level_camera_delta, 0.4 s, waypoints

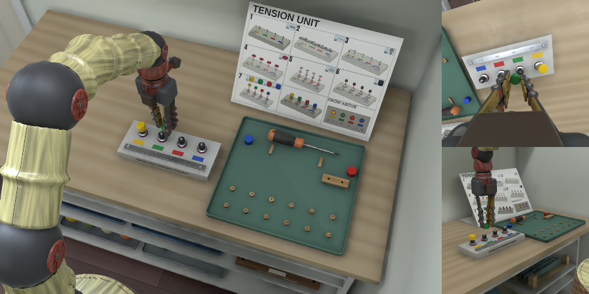R -179 1051 798, 1 100 0, -87 1 49, 24. Camera 1153, -2 83 56, 100 3 0

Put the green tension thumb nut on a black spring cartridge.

R485513505500497501494
